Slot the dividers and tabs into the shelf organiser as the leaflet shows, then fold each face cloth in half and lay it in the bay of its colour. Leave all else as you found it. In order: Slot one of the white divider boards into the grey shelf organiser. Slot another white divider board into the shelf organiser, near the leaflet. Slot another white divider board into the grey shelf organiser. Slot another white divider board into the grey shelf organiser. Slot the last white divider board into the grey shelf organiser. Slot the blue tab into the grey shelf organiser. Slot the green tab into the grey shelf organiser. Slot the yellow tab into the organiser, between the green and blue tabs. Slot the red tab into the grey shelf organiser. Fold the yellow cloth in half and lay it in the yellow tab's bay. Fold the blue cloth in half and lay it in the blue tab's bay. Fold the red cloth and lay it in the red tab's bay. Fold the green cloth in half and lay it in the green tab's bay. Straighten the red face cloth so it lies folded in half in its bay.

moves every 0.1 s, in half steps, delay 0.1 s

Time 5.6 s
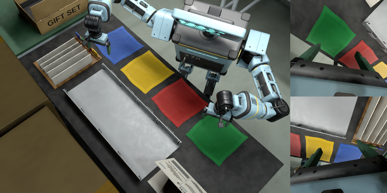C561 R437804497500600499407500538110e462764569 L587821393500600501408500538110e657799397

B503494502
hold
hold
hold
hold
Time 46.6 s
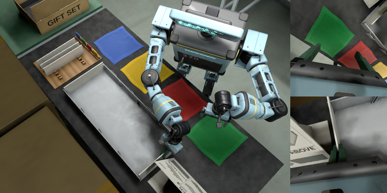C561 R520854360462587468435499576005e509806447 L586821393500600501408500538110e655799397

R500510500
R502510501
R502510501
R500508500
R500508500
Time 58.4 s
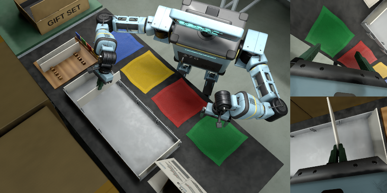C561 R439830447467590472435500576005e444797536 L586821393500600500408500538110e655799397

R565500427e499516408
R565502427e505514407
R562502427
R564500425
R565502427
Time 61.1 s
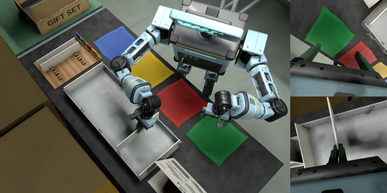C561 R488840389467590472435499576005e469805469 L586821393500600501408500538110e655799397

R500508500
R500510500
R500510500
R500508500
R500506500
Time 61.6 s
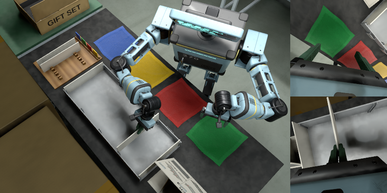C561 R489843389467590472435499576005e469806469 L586821393500600501408500538110e655799397

R500506500
hold
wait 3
R500500500
R498500499
hold
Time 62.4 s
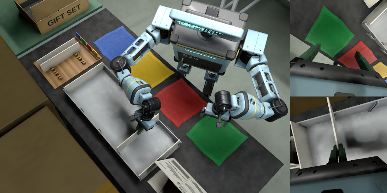C561 R488844389467590472435499576005e469807469 L586821393500600501408500538110e655799397

R498500499
R498500499
R498500499
R498498499
R498498499
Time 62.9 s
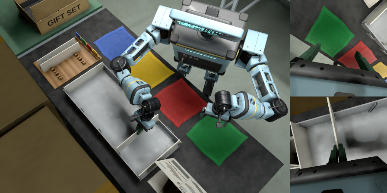C561 R488844389467590472435499576005e469807469 L586821393500600501408500538110e655799397

R497500498
R500500500500500500500
hold
hold
hold
hold
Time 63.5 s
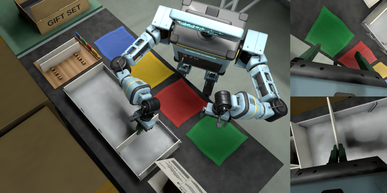C561 R488844389467590472435499576005e469807469 L586821393500600501408500538110e655799397

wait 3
R500500500499500502500
R500502500
R500502500499500502500
R500502500499500502500
R502502501499500502500
R502502501499500502500
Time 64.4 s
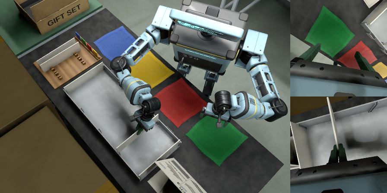C561 R488844389466590472435499576005e468807470 L586821393500600501408500538110e655799397

R502502501499500502500
R501504498499500502500
R501504498499500502500
R503502500
R503502500497500500500
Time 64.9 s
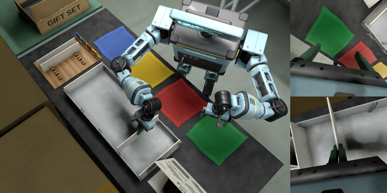C561 R488845389464589471435499576005e469808470 L586821393500600500408500538110e655799397

R502502501497500500500
R503504500
R501504498
R501504498
R501504498
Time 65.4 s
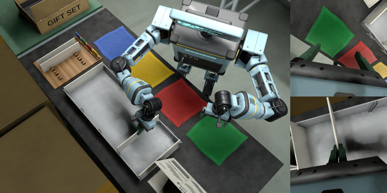C561 R488846389464588470435499576005e468809470 L586821393500600501408500538110e655799397

R503504500
hold
R500498500500500500500
hold
hold
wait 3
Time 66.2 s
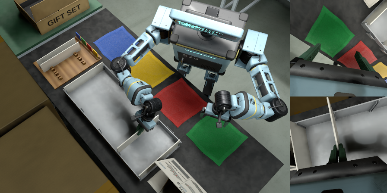C561 R488847389464588470435499576005e468809470 L586821393500600501408500538110e655799397

R500500500
R500502500
R500506500
R502508501498500499500
R502510501
R500510500
R500510500
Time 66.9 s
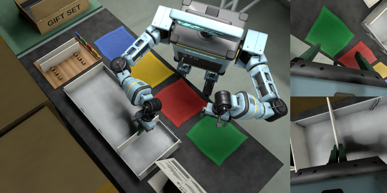C561 R488849390464588470435500576005e468810471 L586821393500600501408500538110e655799397

R500510500
R500510500
R500510500
R500510500
R500510500
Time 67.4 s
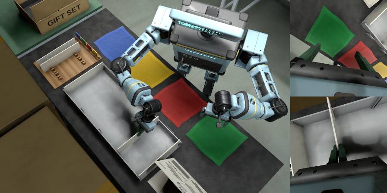C561 R488852390464588470435500576005e468812471 L586821393500600501408500538110e655799397

R500510500
R500510500
R500510500
R502510501
R503510500
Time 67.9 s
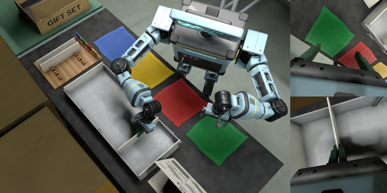C561 R488855390464588470435500576005e469813471 L586821393500600501408500538110e655799397

R501510498
R500510500
R500510500
R500510500
R500514500
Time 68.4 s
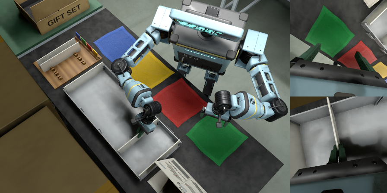C561 R488856390464588470435500576005e469814471 L586821393500600500408500538110e655799397

R500516500
R498500499
hold
hold
hold
hold
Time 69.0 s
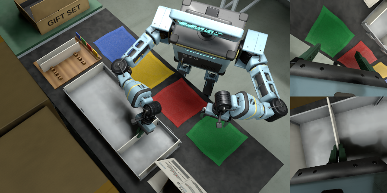C561 R488856389464588470435500576005e469814471 L586821393500600501408500538110e655799397

hold
R500502500500500500515
hold
hold
hold
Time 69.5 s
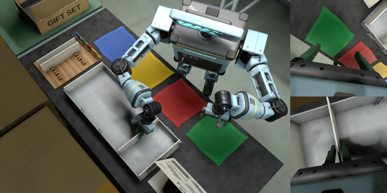C561 R488857389464588470435500576020e469814471 L586821393500600501408500538110e655799397

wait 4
R500490500
R500480500
R500470500
R500464500500500500503
R500454500
R498448503
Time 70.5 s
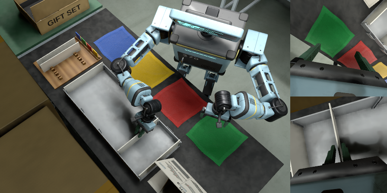C561 R488849390464588469435500576023e468811471 L586821393500600501408500538110e655799397

R482454519
R465466538e466480534
R448478556e451486556
R438488569e444494571
R433498575e447498578
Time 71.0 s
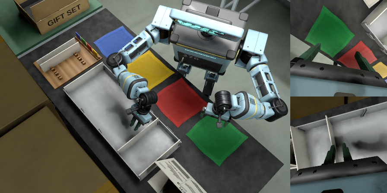C561 R480840399464588469435500576023e458807482 L586821393500600501408500538110e655799397

R433498575
R433498575
R433500575
R432500574
R432500574
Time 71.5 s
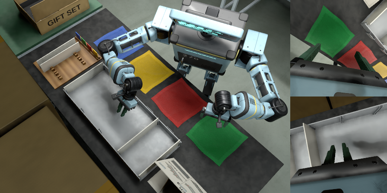C561 R462839420465588469435500576023e447806506 L586821393500600501408500538110e655799397

R433500575e479478598
R433500575
R433500575499502502500
R433502575
R433500575
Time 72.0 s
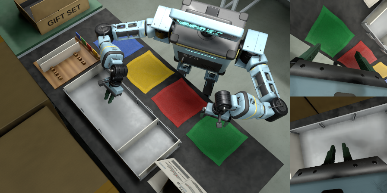C561 R444839441464588469435500576023e444800533 L586821393500600501408500538110e655799397

R433500575
R433500575502500501500
R432498574
R433500575
R433500575
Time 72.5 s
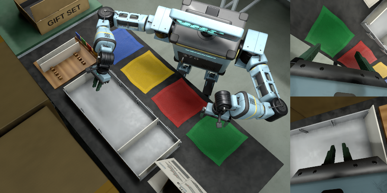C561 R426839461464588469436500576023e448791556 L586821393500600501408500538110e655799397

R433500575e528478565
R433500575
R433500575501500498500
R433500575
R433500575
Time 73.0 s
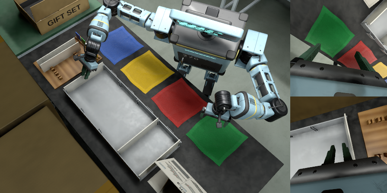C561 R408839482464588469436501577023e456785571 L586821393500600500408500538110e655799397

R433500575
R436500575e515496522
R436500575e514502521
R433500575
R433502575
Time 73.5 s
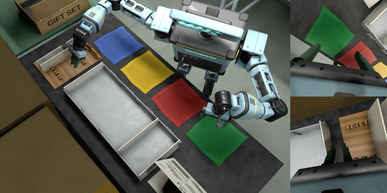C561 R390839503464588469436501577023e460784577 L586821393500600500408500538110e655799397

R433502575
R433502575
R433506572
R436510569
R445520556
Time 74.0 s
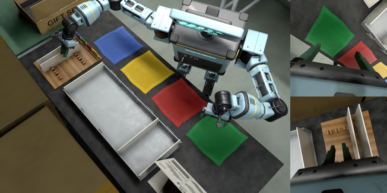C561 R372840523464588469436501577023e459786575 L586821393500600501408500538110e655799397

R461530543
R478542521
R492552507
R500550500
R502542501
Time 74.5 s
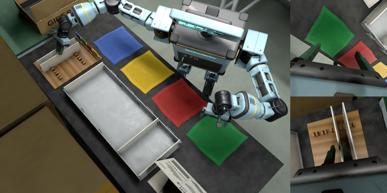C561 R365851531463588469436500577023e456789572 L586821393500600501408500538110e655799397

R500532500
R500522500
R500512500
hold
hold
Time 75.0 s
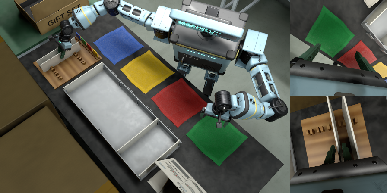C561 R365857531463588470436500577023e455790571 L586821393500600501408500538110e655799397

hold
R500500500500500500477
hold
hold
hold
hold
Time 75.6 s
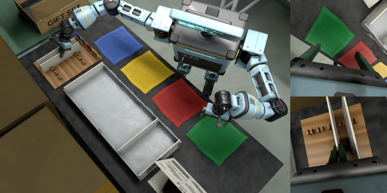C561 R365857531463588470436500577005e455790571 L586821393500600501408500538110e655799397

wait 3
R500490500e503506505
R500480500
R500468500
R500458500
R503446500
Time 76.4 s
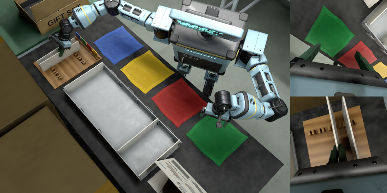C561 R365852531463588469436500577005e456789572 L586821393500600501408500538110e655799397

R504438498
R508428496
R513422490
R526432477
R538450461501500498500
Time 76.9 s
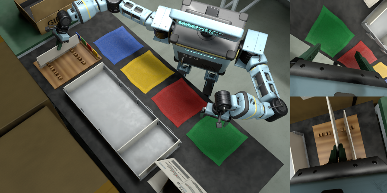C561 R367834529463588469436500577005e459786575 L586821393500600500408500538110e655799397

R552474447
R562490437
R567498431501500498500
R568500429
R568500429500498497500
